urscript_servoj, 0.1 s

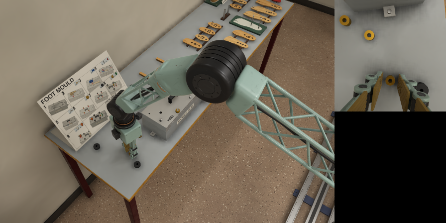R joints -6 64 76 0 40 111, 962 99 26, 0 0 -100, -96 26 0, 35. Torso joints 204. Base. Camera 428 548 1187, 36 -50 -79, -81 -59 1
servoj([-0.1045, 1.1146, 1.3334, 0.0053, 0.6951, 1.9392])
rq_move(204)
set_torso([0.204])
set_base([0.000, 0.000, 0.0000])

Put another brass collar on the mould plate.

servoj([-0.1045, 1.1155, 1.3336, 0.0053, 0.6937, 1.9392])
rq_move(241)
set_base([0.000, 0.000, 0.0001])
